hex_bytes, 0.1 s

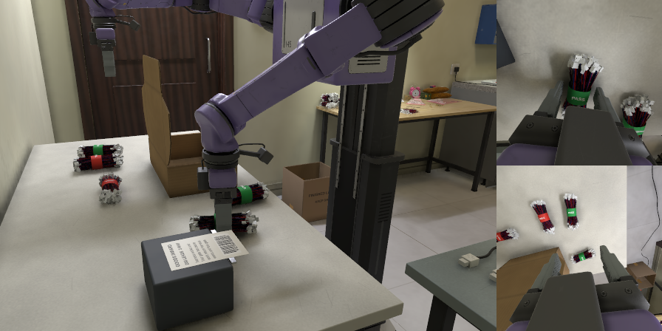R -423 113 1190, 1 100 1, -31 0 95, 77. L -49 357 673, 1 100 0, -13 0 99, 60. Base. Camera 379, 0 33 94, 100 0 0

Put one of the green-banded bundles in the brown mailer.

8797DB9568087FF84C3BE7FF8008007FE80B7FFA8D800800800
